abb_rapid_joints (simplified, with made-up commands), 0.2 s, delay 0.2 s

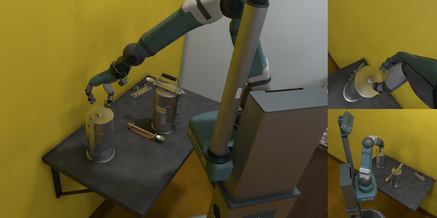R joints -65 18 116 9 5, 272 494 259, -4 3 -100, 49 87 1, 43, tips 15 17 124, 21 75 126, 4 75 126. Torso joints 690. Base. Camera -683 583 964, 75 -27 -60, -27 -96 9
MoveAbsJ [-64.8,17.9,116.0,8.6,5.0], v10, fine, tool0;
g_MoveTo 42.7;
Set_thumb [15.2,17.4,124.2];
Set_index [20.8,75.3,125.9];
Set_middle [3.8,74.9,125.5];
Set_torso [689.6];
Set_base [0.0,0.0,0.0];

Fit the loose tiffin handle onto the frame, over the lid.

MoveAbsJ [-57.5,17.6,112.3,17.7,26.7], v200, fine, tool0;
g_MoveTo 41.6;
Set_thumb [15.1,18.3,124.2];
Set_index [21.2,75.7,125.9];
Set_middle [3.8,74.8,125.6];
Set_base [-0.1,0.0,0.0];
